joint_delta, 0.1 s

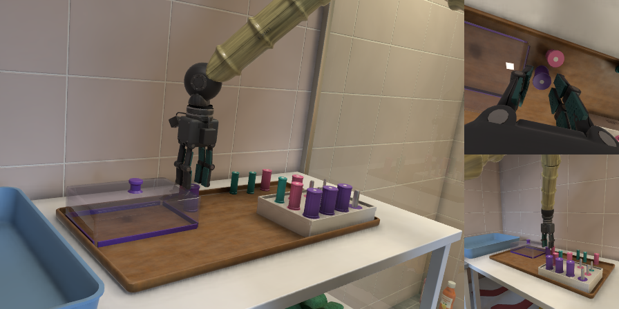R joints 123 5 24 86 147 44 -139, 837 -70 86, 1 0 -100, -12 -99 0, 42. Torso joints 686. Camera 96 612 372, 66 -72 -21, -72 -69 11

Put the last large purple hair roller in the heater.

R481515518498460500525500
